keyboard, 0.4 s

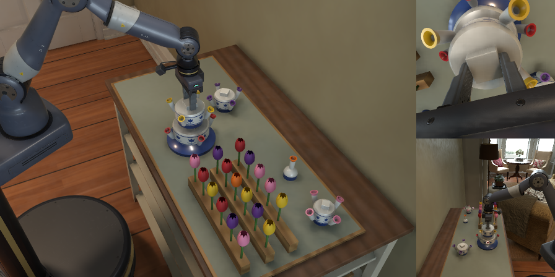R -61 893 1077, 0 100 0, -43 0 90, 38. Base. Camera 1075, 0 70 71, 100 0 0

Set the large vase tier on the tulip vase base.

> f9 s1 x9
